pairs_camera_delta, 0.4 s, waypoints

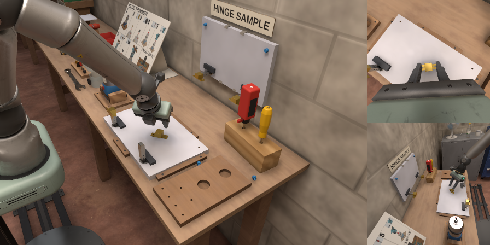R -81 1 934, 13 42 90, 96 18 -22, 36. Camera 624, 1 -81 -58

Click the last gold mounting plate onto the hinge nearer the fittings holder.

position x=-4 y=+31 z=+24 rotation rx=+0.0 ry=-0.9 rz=-0.7
